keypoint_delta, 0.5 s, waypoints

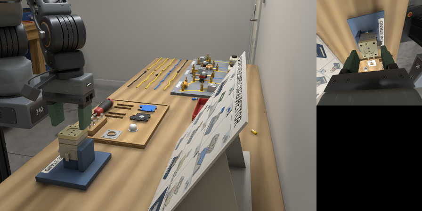R -188 274 613, 0 100 0, -97 0 26, 56. Base. Camera 1221, 0 36 93, 100 -1 0

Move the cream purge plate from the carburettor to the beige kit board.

R501521500500500500500499500 B500500500
